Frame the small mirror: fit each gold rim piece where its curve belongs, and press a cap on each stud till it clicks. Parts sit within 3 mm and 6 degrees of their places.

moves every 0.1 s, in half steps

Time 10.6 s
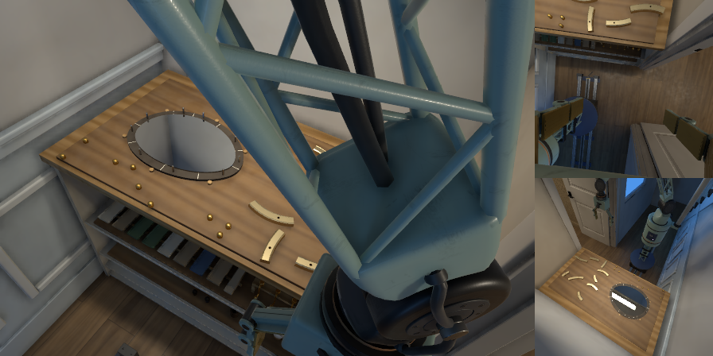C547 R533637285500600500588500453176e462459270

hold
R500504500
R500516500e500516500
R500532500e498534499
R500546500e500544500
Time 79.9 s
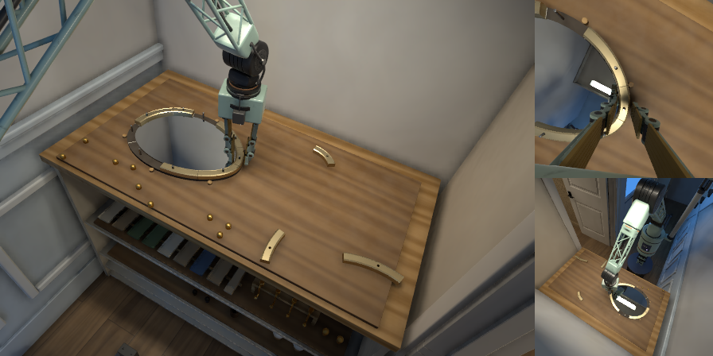C547 R500693453500600500599500486036e456521386

R503472497500502500500
R515456484500510500500
R534452468500520500500
R552464452500528500500
R561482444499534502500
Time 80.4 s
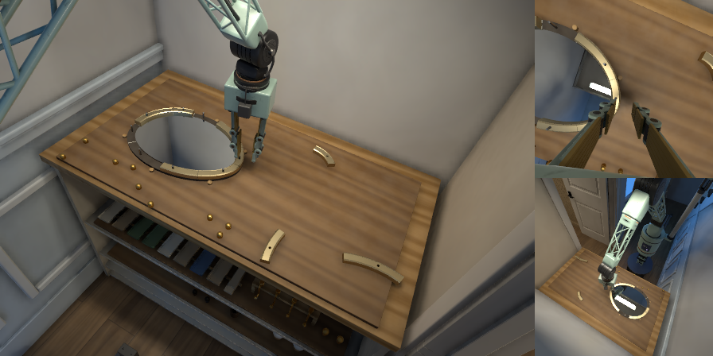C547 R507683447501600500596499473040e458514379

R567494441499538502500
R567498441500538500500
R566500438498536499500
R568500439498536499500
R567500441498538499500
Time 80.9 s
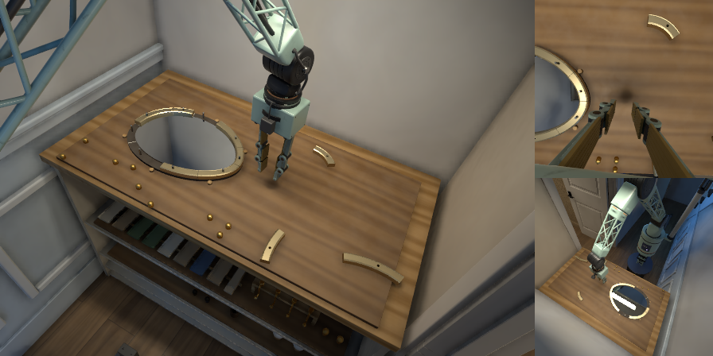C547 R525682431500600501581501441040e469513369

R565500439498538499500
R565500439498536499500
R567500441498536499500
R568500439498538499500
R565502439498538499500
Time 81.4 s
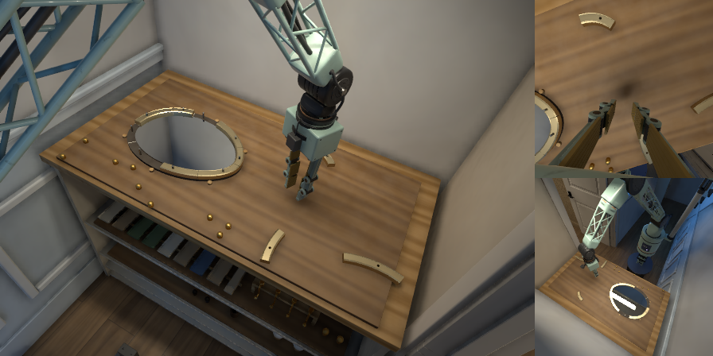C547 R543682414499600501554501416040e480514358

R566500438497536497500
R565500439497536497500
R567500441498536499500
R567500441498536499500
R565500439498536499500
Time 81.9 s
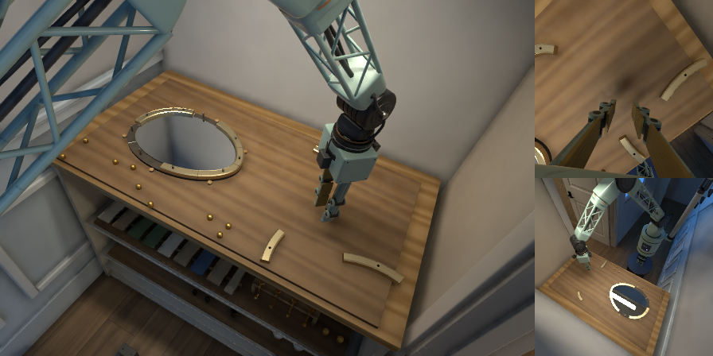C547 R561682397499600500522500402040e491517348

R565500439500538497500
R566500438500538497500
R567500441498538499500
R567500441498536499500
R565504439497536497500
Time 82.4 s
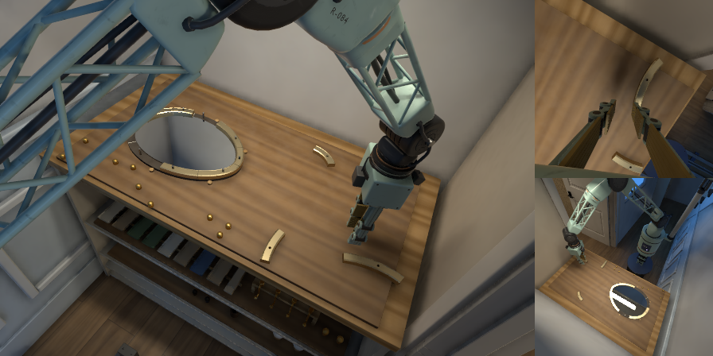C547 R579682381499600501486500401040e501521338

R561506441497534497500
R557512449500532497500
R548518457500526497500
R535526467500520497500
R520526482500512497500
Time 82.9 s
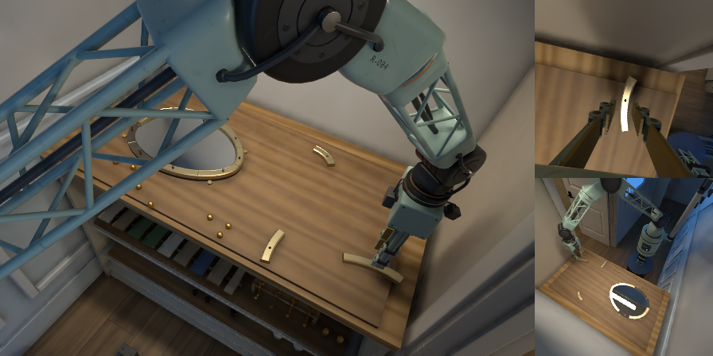C547 R593686368499600500459500409040e510528330

R509518492
R501508498
R500504500498500499500
R500500500498500499500
hold
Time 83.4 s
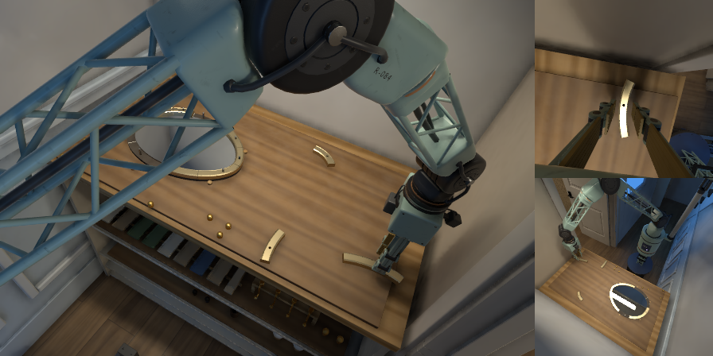C547 R594689367500600500458500409040e511529330

R499502502
R499508502
R500514500
R501522498
R500526500
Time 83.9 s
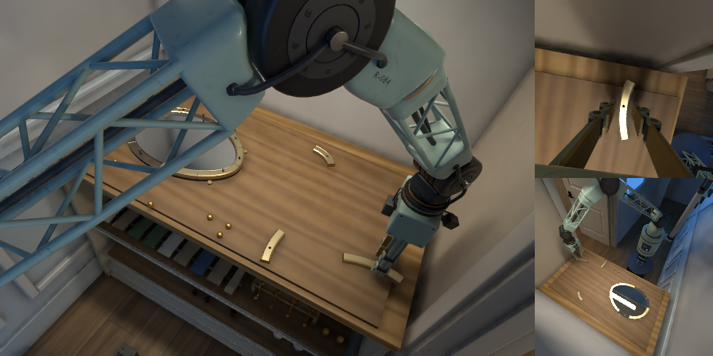C547 R594692367500600500458500409040e512531331

R500522500
R502514501
hold
R500502500
R498500499500500500475
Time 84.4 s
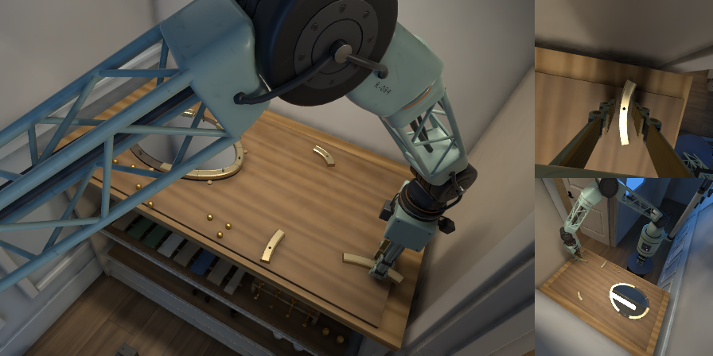C547 R594695367500600500458500409040e513533331

R500500500
hold
hold
hold
hold
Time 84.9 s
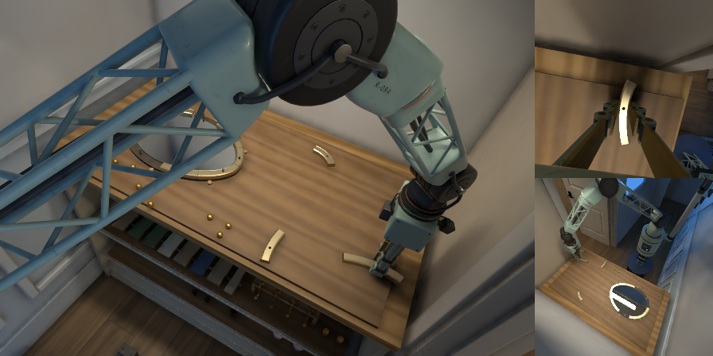C547 R594695367500600500458500409025e513533331

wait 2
R500488500
R497472500500498500500
R486448507500494500500
R472434516500486500500
R449444525499476502500
